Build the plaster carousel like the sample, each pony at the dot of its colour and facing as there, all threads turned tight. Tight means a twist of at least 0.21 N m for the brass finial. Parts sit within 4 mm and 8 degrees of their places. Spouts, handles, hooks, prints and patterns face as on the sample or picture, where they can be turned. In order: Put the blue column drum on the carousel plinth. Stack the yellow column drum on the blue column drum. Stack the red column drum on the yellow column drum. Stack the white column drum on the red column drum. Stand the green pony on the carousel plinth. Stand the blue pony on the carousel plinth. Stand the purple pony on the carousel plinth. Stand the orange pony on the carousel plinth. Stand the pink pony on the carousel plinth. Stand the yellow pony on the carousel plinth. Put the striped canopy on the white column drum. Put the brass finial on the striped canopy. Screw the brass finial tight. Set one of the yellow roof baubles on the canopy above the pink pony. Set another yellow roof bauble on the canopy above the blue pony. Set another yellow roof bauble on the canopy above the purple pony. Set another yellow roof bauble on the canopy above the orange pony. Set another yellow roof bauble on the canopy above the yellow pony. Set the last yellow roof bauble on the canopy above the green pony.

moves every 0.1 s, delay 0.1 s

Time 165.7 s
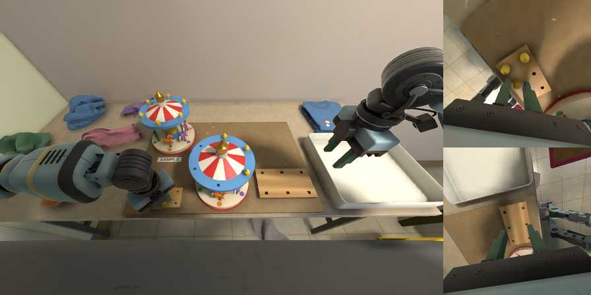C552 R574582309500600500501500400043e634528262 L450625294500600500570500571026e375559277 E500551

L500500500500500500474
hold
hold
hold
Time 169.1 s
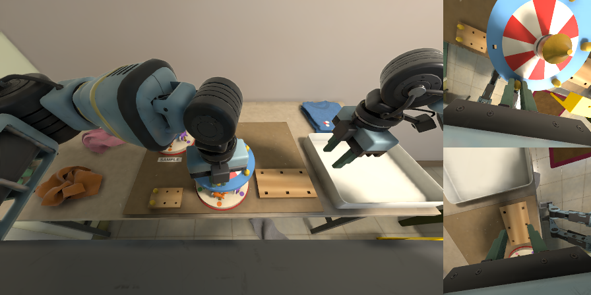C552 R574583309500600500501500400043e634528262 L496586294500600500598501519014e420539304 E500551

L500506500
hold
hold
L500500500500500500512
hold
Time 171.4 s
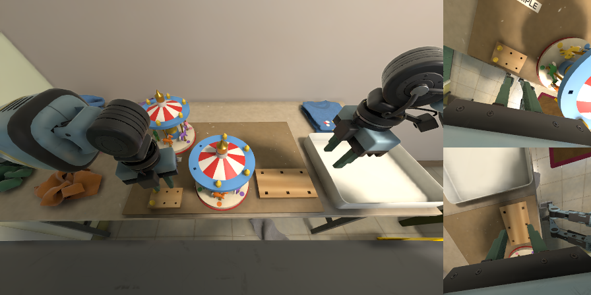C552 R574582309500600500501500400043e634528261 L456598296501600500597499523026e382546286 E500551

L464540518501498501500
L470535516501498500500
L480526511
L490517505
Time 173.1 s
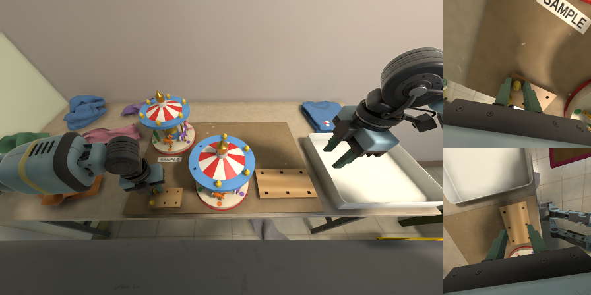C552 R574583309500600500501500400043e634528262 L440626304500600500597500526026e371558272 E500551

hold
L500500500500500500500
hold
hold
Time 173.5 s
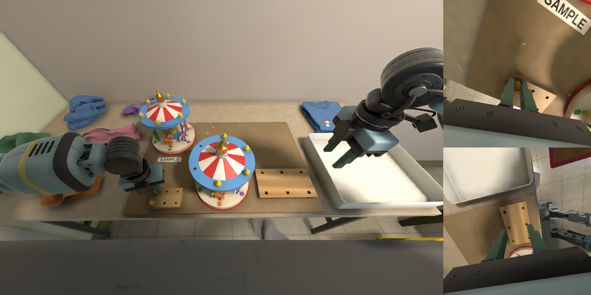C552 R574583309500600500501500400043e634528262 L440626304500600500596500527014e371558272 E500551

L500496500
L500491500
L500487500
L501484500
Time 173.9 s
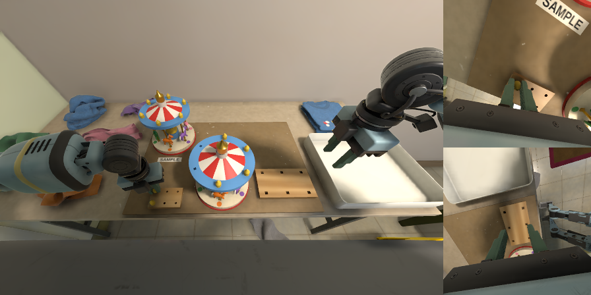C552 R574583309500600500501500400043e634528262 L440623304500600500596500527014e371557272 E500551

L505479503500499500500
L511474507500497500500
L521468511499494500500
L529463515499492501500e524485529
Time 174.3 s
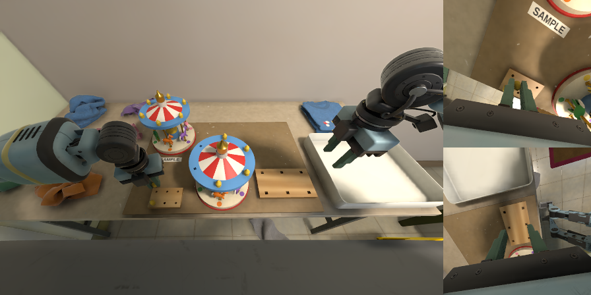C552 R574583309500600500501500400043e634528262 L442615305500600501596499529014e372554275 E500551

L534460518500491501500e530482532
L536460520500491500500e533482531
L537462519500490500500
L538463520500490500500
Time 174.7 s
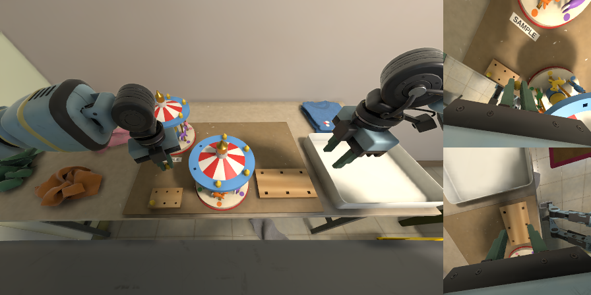C552 R574583309500600500501500400043e634528262 L458596313500600500591500542014e384547287 E500551

L540466521500490500500
L540471521500491500500
L535481519500492500500
L529491515500494499500
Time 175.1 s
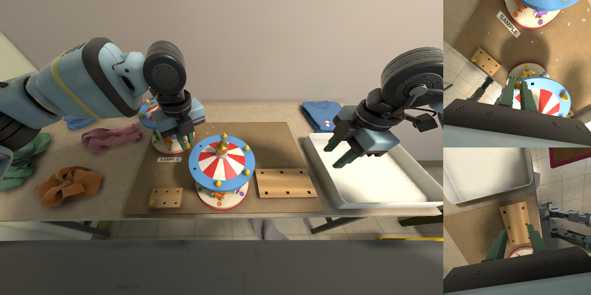C552 R574582309500600500501500400043e634528262 L473583321499600500584501554014e401540298 E500551

L518501510501496499500
L509506505
L503506502
L500502501500500500500
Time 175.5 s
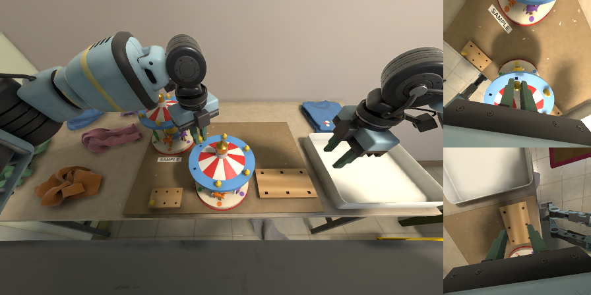C552 R574582309500600500501500400043e634528262 L482583326500600500581500559014e410539301 E500551

hold
hold
L499503499e498498499
L498506498499500499500
L498507499
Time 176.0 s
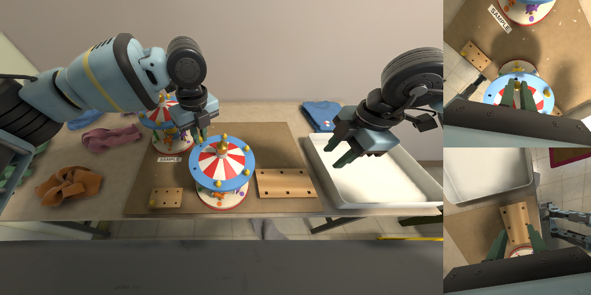C552 R574582309500600500501500400043e634528262 L482583326500600500581500559014e410539301 E500551

L499509500
L500510500
L501511500
L500507500
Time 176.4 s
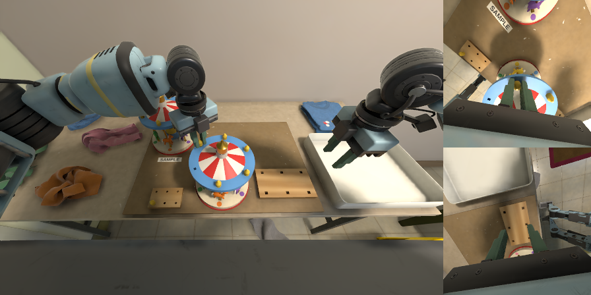C552 R574583309500600500501500400043e634528262 L481587326501600499581500559014e409541301 E500551

L500502500
hold
hold
L500502500500500500512
hold
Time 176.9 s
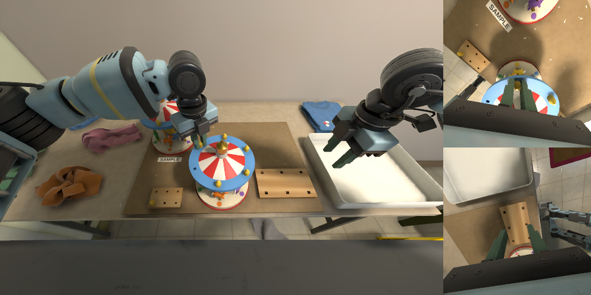C552 R574583309500600500501500400043e634528262 L481589326501600499581500559014e409542301 E500551

hold
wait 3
L499499499
L499495499
L499487500
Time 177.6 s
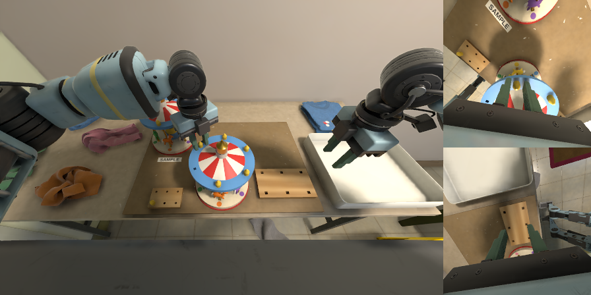C552 R574583309500600500501500400043e634528262 L481589326501600500581500559025e409542301 E500551

L499482500
L494482496500499500500
L487487490
L476498482500498500500
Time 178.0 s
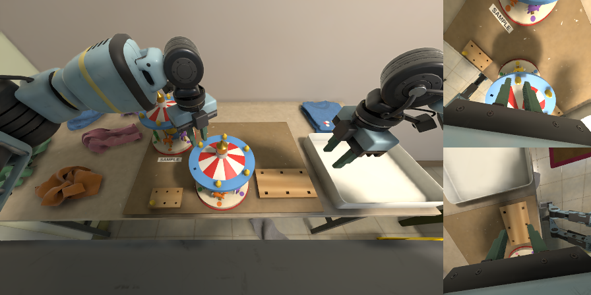C552 R574583309500600500501500400043e634528262 L480582325501600499580500560026e408539301 E500551

L467511475500497501500e466504485
L463523471500496501500e460510480
L462531470500496500500e459515476
L463536471500496500500
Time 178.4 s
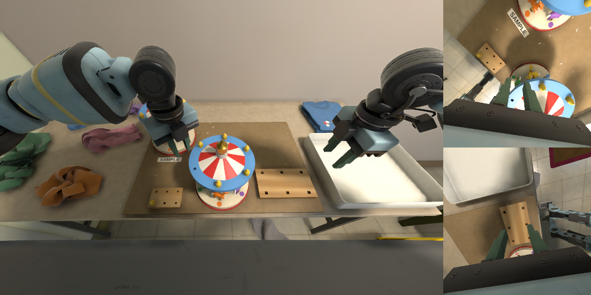C552 R574583309500600500501500400043e634528262 L467586315500600500578500563026e394541295 E500551

L464538472500496500500
L465538473499496500500
L465539473499496501500
L469536476500496501500
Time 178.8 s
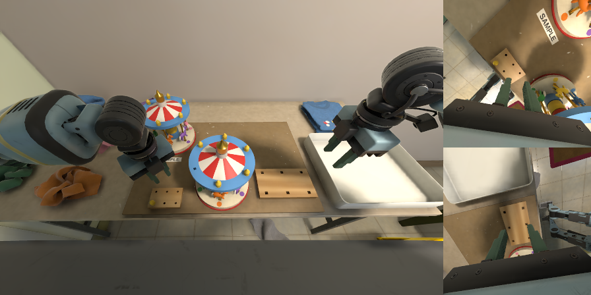C552 R574582309500600500501500400043e634528262 L452602303501600500574500567026e378549282 E500551

L475531480500497500500
L483523487500498500500
L491516493
L497508498
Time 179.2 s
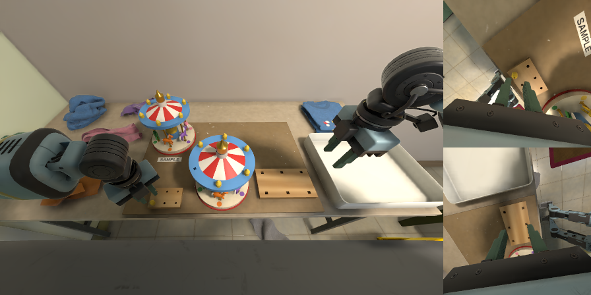C552 R574582309500600500501500400043e634528262 L441615294500600500571500571026e368554270 E500551

hold
hold
hold
L500508500
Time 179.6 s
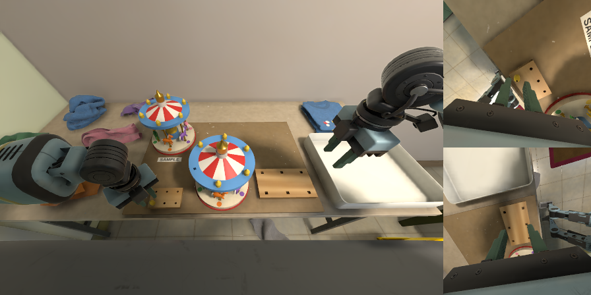C552 R574582309500600500501500400043e634528262 L440617293500600500570500571026e368555269 E500551

L501516500
L501520499e502506501
L500518500500500500474e502504501
L500511500
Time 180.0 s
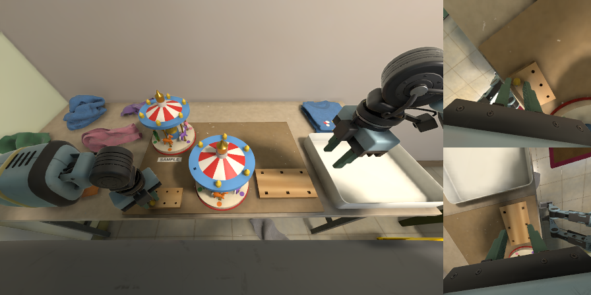C552 R574582309500600500501500400043e634528262 L440624293500600500571500571025e368557269 E500551

L500504500
L500502500
L500501500
L500498500
L500493500
L500487500
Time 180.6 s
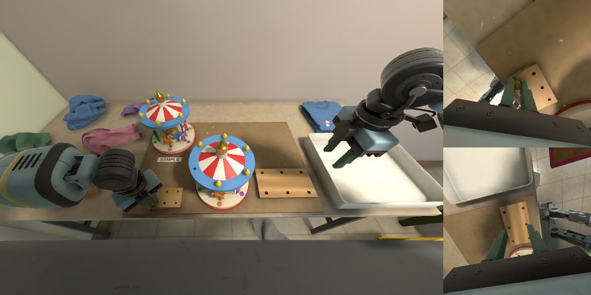C552 R574583309500600500501500400043e634528262 L440625294500600500571500571014e368558269 E500551

L501483500500499500500
L504476501500496500500
L508469503500491500500
L519461506500484500500
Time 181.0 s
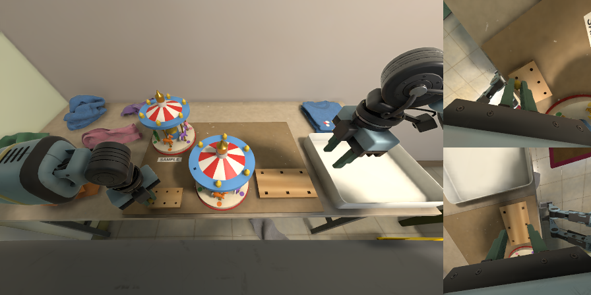C552 R574583309500600500501500400043e634528262 L441618294500600500569500573014e368555270 E500551

L529456509499477500500
L537456511499473500500e532481537
L542459512499471500500
L546462514500471500500
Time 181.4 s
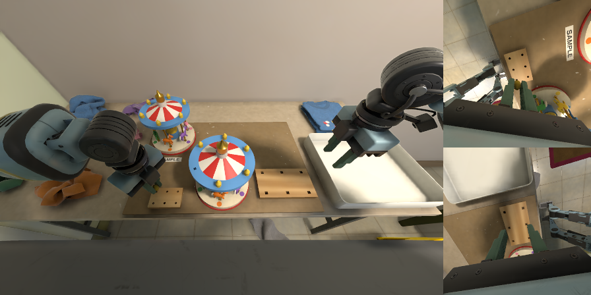C552 R574583309500600500501500400043e634528262 L450602297500600500548500588014e377549281 E500551

L547466514500472500500
L543473513500475500500
L537480511500480500500
L525491507500486500500
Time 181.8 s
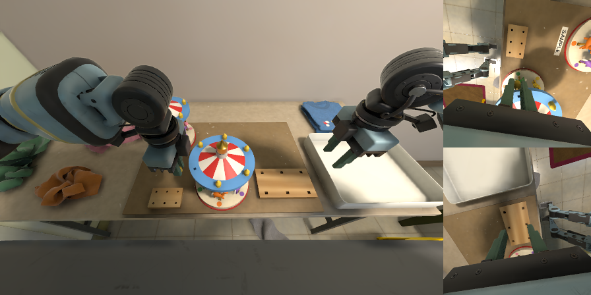C552 R574583309500600500501500400043e634528262 L469586303500600500507500600014e396541296 E500551

L514500504500492500500
hold
L501501501500499499500
hold
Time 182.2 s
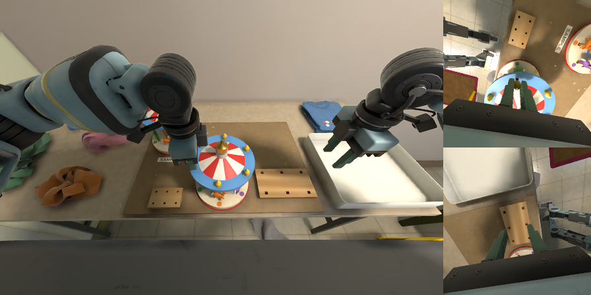C552 R574583309500600500501500400043e634528262 L479583305500600500489500599014e404540299 E500551

hold
L500503500
L501505500501500501500
L501507500e502499501
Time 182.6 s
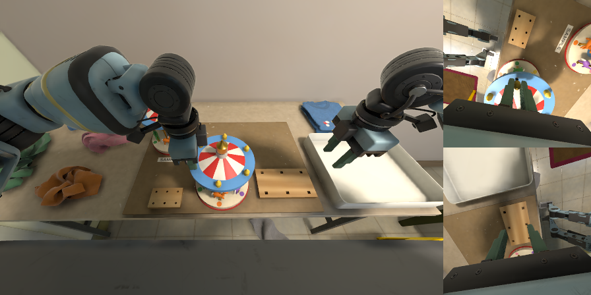C552 R574583309500600500501500400043e634528262 L479583306500600500489500599014e403540299 E500551

L500509499
L500510499
L500510500
L500507500
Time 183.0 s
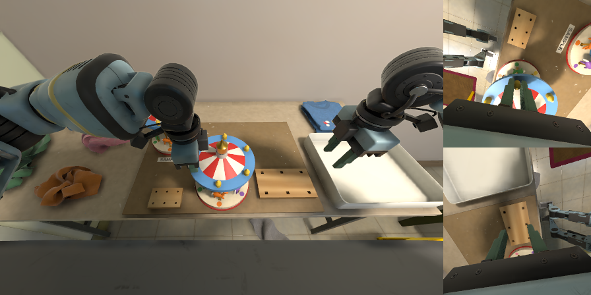C552 R574582309500600500501500400043e634528262 L479587305499600501489499599014e404541299 E500551

hold
hold
L500502500500500500512
hold
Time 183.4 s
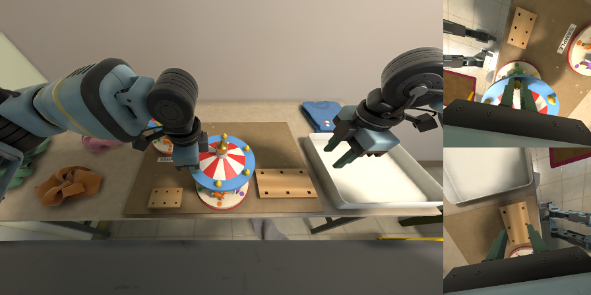C552 R574582309500600500501500400043e634528262 L479588305499600501489499599014e403542299 E500551

hold
hold
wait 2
L500497500
L500493500
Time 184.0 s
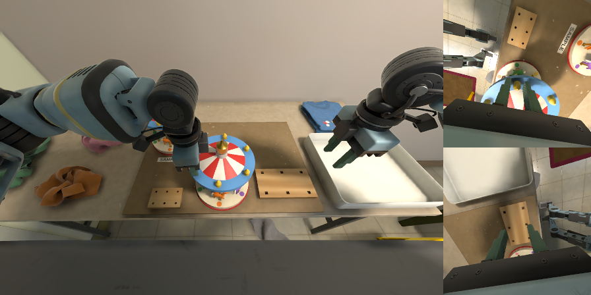C552 R574582309500600500501500400043e634528262 L479588305499600501489499599026e403542299 E500551

L500487501
L499483501
L492485500
L481490500500501500500
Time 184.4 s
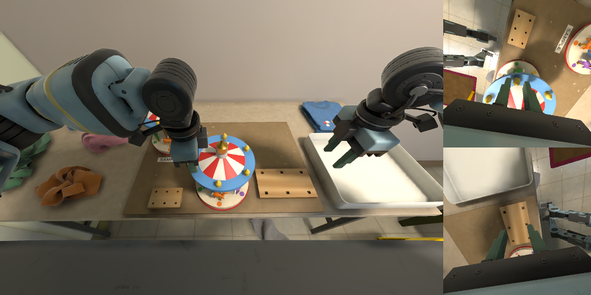C552 R574582309500600500501500400043e634528262 L479583305499600501489499599026e404539299 E500551

L466498500
L454504501500502500500
L446509501500502500500e451505468
L442510501500502500500e451504462
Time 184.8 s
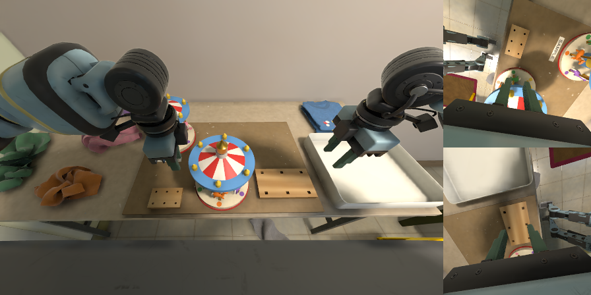C552 R574582309500600500501500400043e634528262 L468581305500600501490499599026e391540293 E500551

L441510501499502500500e454506458
L443510501499502500500e458506456
L448508501500502500500
L456508500500502501500
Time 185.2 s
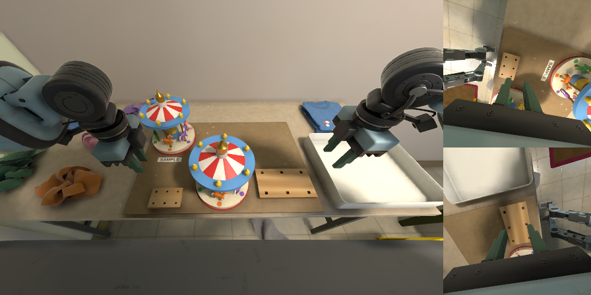C552 R574583309500600500501500400043e634528262 L441586306500600500494500600026e371542275 E500551

L469505501
L481503501
L491501500
L497500500500500500500
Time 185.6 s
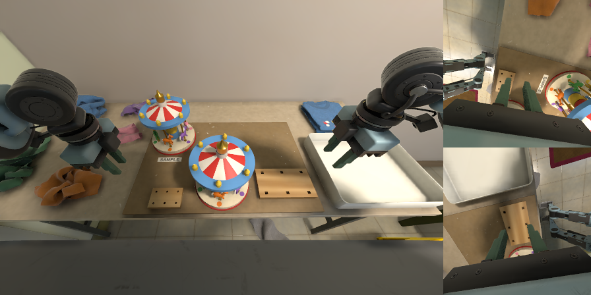C552 R574582309500600500501500400043e634528262 L426589306500600500496500600026e363543263 E500551

L500500500
hold
hold
hold
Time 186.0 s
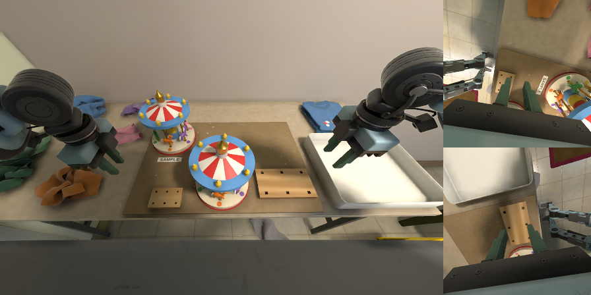C552 R574582309500600500501500400043e634528262 L426589306500600500496500600026e363543263 E500551

hold
hold
hold
hold
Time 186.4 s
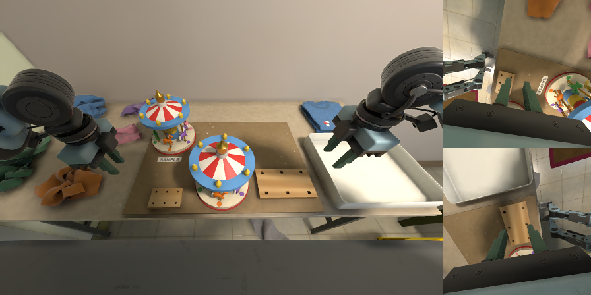C552 R574582309500600500501500400043e634528262 L426589306500600500496500600026e363543263 E500551

hold
hold
hold
hold
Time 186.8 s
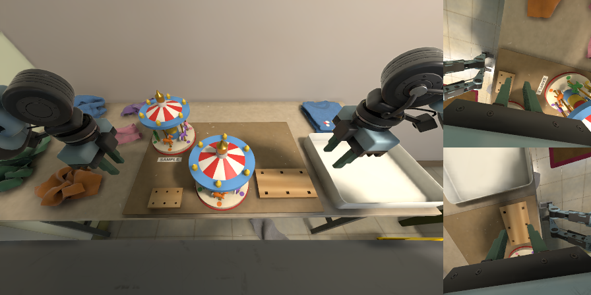C552 R574582309500600500501500400043e634528262 L426589306500600500496500600026e363543263 E500551

done
